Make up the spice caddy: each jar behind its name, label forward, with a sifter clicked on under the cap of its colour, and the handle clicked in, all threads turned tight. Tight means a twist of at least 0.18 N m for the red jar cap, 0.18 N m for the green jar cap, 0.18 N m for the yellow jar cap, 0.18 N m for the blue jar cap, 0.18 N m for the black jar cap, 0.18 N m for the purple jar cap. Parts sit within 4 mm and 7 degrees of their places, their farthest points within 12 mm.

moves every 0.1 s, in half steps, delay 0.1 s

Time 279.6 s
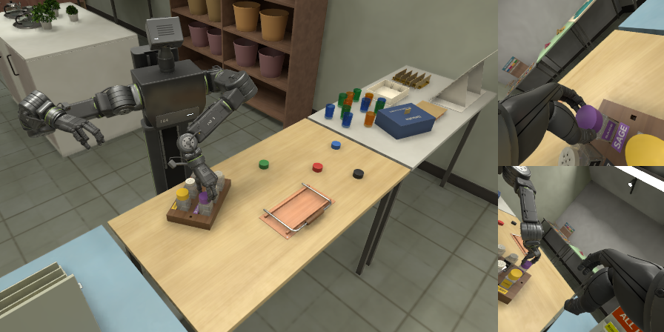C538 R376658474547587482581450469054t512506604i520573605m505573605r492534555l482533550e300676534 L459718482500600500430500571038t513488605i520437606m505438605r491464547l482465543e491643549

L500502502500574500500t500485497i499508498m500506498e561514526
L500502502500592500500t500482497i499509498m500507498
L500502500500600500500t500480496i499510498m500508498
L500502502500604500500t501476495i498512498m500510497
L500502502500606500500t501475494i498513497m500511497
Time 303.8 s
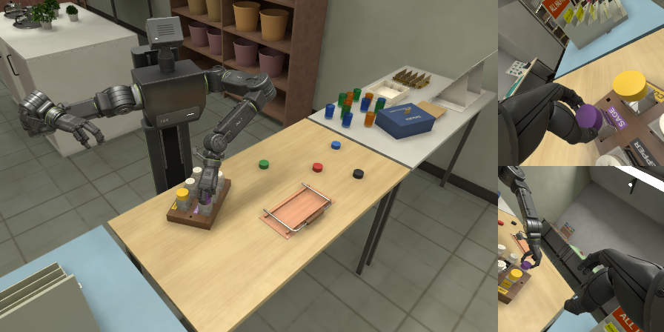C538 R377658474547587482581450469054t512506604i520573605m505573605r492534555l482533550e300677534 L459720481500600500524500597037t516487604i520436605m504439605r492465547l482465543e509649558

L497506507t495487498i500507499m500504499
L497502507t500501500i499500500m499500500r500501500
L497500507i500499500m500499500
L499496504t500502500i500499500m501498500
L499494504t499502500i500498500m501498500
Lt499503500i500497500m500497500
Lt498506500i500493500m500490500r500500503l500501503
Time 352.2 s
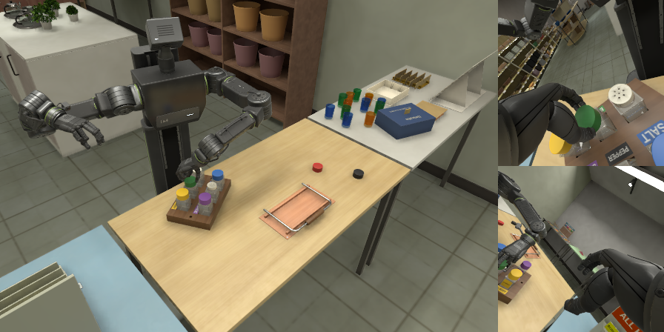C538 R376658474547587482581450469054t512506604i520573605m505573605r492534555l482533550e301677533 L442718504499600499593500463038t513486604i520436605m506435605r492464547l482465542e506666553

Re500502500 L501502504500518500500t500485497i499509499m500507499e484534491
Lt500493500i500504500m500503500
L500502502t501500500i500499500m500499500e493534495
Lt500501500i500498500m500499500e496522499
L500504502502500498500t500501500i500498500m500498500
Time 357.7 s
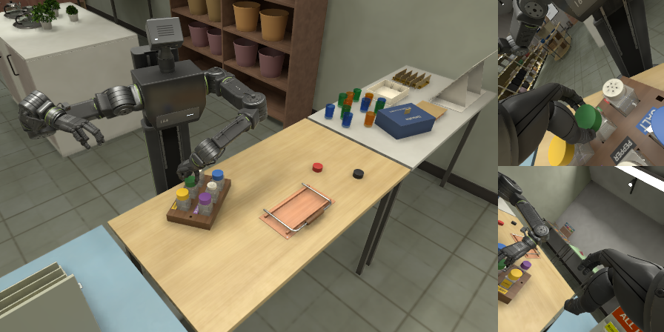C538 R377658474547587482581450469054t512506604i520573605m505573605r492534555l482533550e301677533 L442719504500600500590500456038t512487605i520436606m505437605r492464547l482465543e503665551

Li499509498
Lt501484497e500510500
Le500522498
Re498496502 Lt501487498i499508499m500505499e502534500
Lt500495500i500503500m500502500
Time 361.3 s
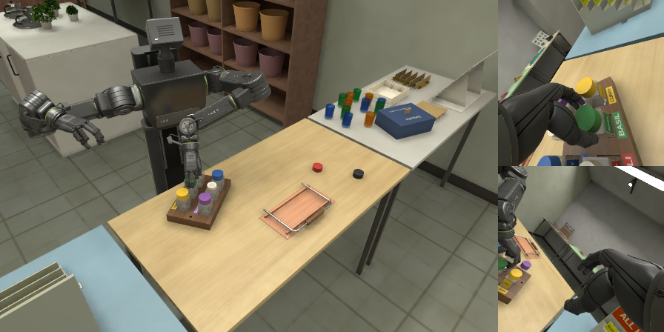C538 R377658474547587482581450469054t512506604i520573605m505573605r492534555l482533550e300677533 L442719504499600500472500596053t513494605i520428606m505428605r492466555l482467550e498643553

L503498504500446498500t500492499i499503499m500504499
Lt501477495i499510498m500511497r500500498l500500498e454472492
Lt503464488i498517496m500518494
Lt505461485i498522495m500520493r500500497l501500498
L502498502500512500500t505465487m500519494l501499498
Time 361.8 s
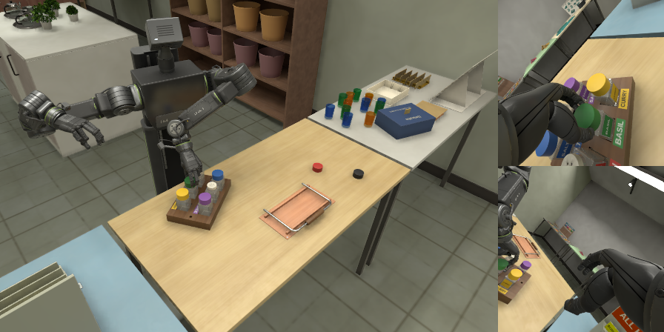C538 R377658474547587482581450469054t512506604i520573605m505573605r492534555l482533550e300677533 L443719504500600500445500583036t512484604i520435605m505436605r492466553l482467548e489637551

L500498502500532500500t504473492i498517497m499516496r500500498
L500498502500558500500t503478494i499512498m499512497r500500498l500500498
L500498502500580500500t501483496i499509499m500509498r500500498l500500498e572522526
L500498502500594500500t500488498i500506499m501505499r500500498
L500498502500600500500t499490498i500505499m501504499r500500498l500500498e586534538
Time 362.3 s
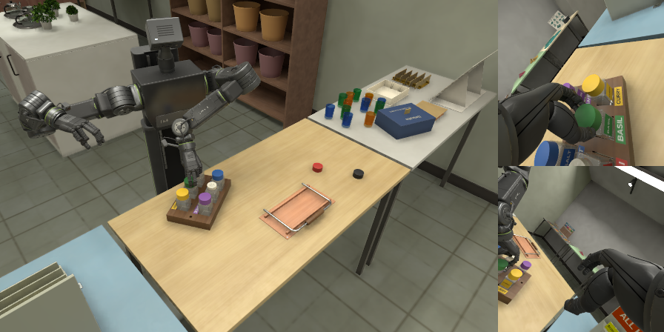C538 R377658474547587482581450469054t512506604i520573605m505573605r492534555l482533550e300677533 L443719504500600501480499598037t514486605i520435605m505437605r492466550l482466545e498638555

L500498502500602500500t499491498
L499498504498604502500t499489498i499506499r499499498l500499498e553508536
L499500504500604502500t500483497i499509499m500508498r499499499l500499499
L499500504500602502500t501474494i499513498m500512497
L500498502498596502500t502470491i498515497m499514496r500499500e518508511
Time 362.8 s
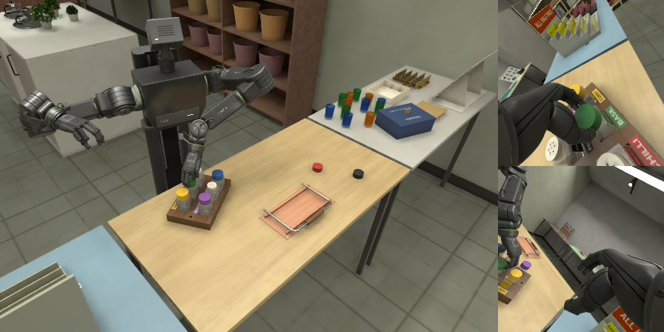C538 R377658474547587482581450469054t512506604i520573605m505573605r492534555l482533550e300677533 L442720504501600501543499590037t513486604i520435605m505437605r491466548l482465543e508639561

L500496500498592502500t502473492i498515497
L500498500498592502500t501475493i498514497m500513496r500499499
L500498502498598502500t501476494m501512497r500499499
L501498504500602502500t500479495i499511498m501510497
L499498506500606502500t500482496i500509499m500509498
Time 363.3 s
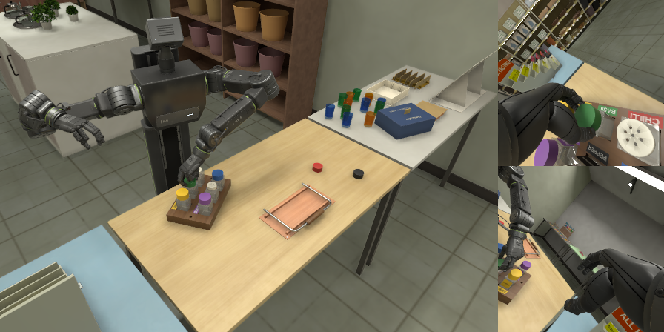C538 R377658474547587482581450469054t512506604i520573605m505573605r492534555l482533550e300677533 L442720504501600500589499546037t513485605i520435605m505437605r492464547l482465543e515655561

L499498506500606502500t500485497i500508499m500507498e469578463
L499498506500606502500t499487498i499507500e452550456
L499498504500600502500t499488498i499507499m500506498
L501498504500586502500t500486497i499508499m500507498e442514457
L501498504500564502500t500483497
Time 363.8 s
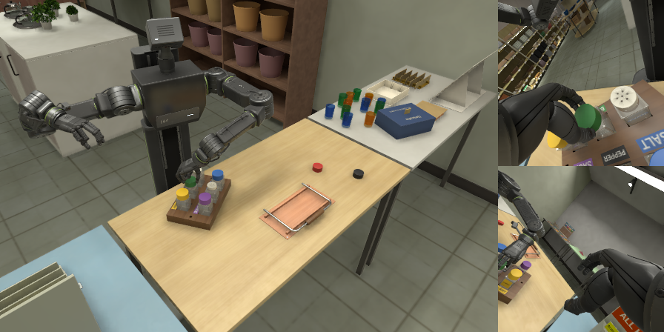C538 R376658474547587482581450469054t512506604i520573605m505573605r492534555l482533550e300677533 L442720504500600500597500477038t513486605i520436605m505437605r492464547l482465543e507666554

Lt500486498i499506499m500506499e470490481
Lt500484497i499508499m500507499
Lm500507498
hold
hold
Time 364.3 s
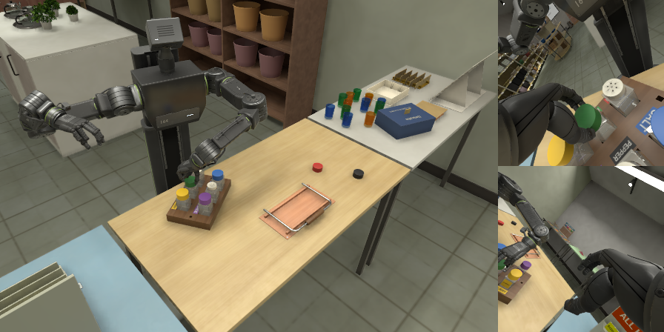C538 R377658474547587482581450469054t512506604i520573605m505573605r492534555l482533550e300677533 L442720504499600500590501456037t513486605i520436605m505437605r492464547l482465543e503665551

hold
Le500516498
Re500496500 L500498502498502500500e500528500
Lt500489498i500505499m500505499e500536500
Lt500497500i500502500m500501500
Lt500501500i500499500m500499500
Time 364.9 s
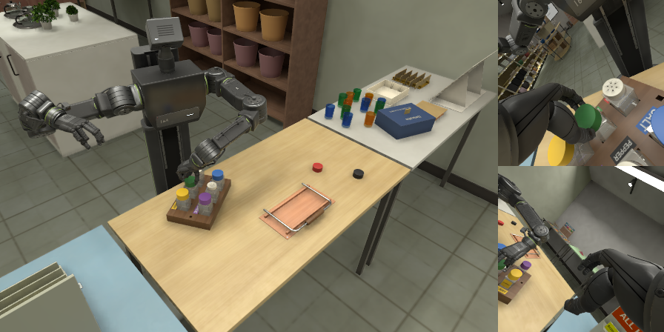C538 R377658474547587482581450469054t512506604i520573605m505573605r492534555l482533550e300677534 L442720504499600500590500456038t513487605i520435605m505437605r492464547l482465543e504669552

Lt500501500i500499500m500499500
L501498504t500501500i500498500m500498500
Lt500502500i500497500m500498500
Lt500506500i500494500m500494500r500500501l500500501
Lm500494500r500501503
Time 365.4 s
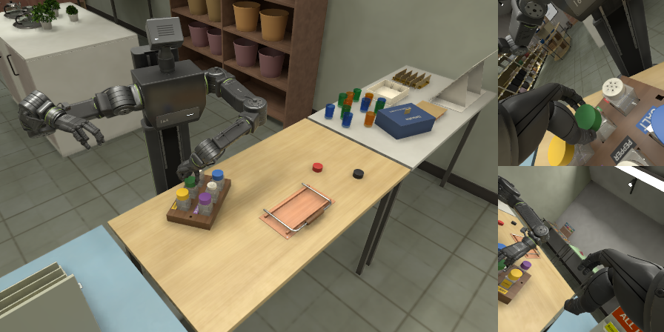C538 R377658474547587482581450469054t512506604i520573605m505573605r492534555l482533550e300677534 L442719504499600500590500456046t513490605i520431606m505433605r492464547l482465543e504670552

Lm500495500l500501504
Lt500501500r500501505l500501503
hold
Lr500500503l501501503
L500498502500496500500e500492500
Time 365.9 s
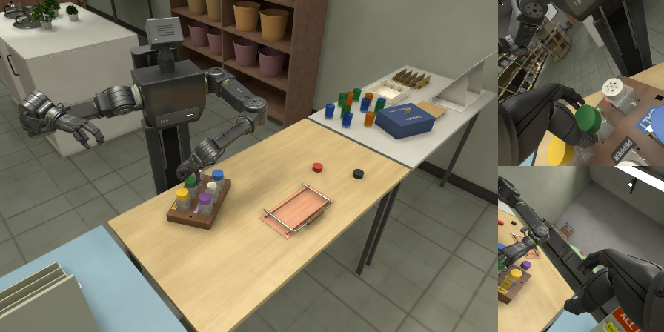C538 R377658474547587482581450469054t512506604i520573605m505573605r492534555l482533550e300677534 L442719504499600500590500456053t513494605i520428606m505428605r492466553l482466547e504670552

L500498502500478500500r500500502
L500498502500456500500l500500501
L502498502500428500500l500500501
L502498502500408500500r500501501e554472541
L503498504500396500500
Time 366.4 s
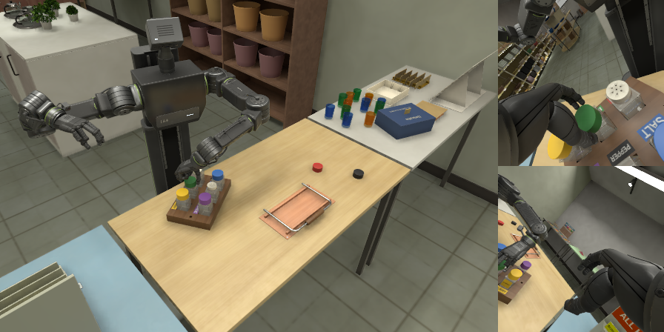C538 R377658474547587482581450469054t512506604i520573605m505573605r492534555l482533550e300677534 L442720504500600500598500480053t513494605i520428606m505428605r492466555l482467550e510667556

L501498504498390500500e542432542
L498498502498388502500
L498498502498388502500e494380521
L501496504499390504500e478388512
L501496506499392504500e476420504
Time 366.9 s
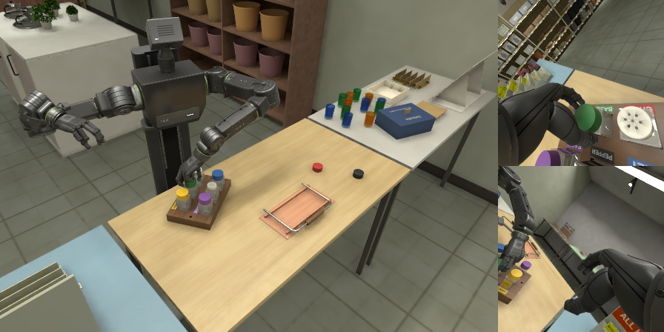C538 R377658474547587482581450469054t512506604i520573605m505573605r492534555l482533550e300677533 L442720503502600500584498554053t513494605i520428606m505428605r492467556l482467550e513649562

L501496506499390504500
L500496502496388503500
L500496498496386503500e471512471
L499494496494386503500t500498500i500502500m500503500
L500494498496400501500t500492500i500508500m500505500
